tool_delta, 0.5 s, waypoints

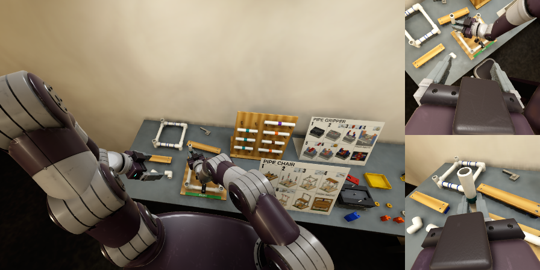R -69 858 551, -37 35 86, 92 0 40, 20. L -197 596 317, 49 79 35, 59 -1 -81, 94. Base. Camera 984, 0 78 63, 100 0 0

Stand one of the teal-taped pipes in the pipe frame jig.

R491504500500502501481 L500500500 B500500500
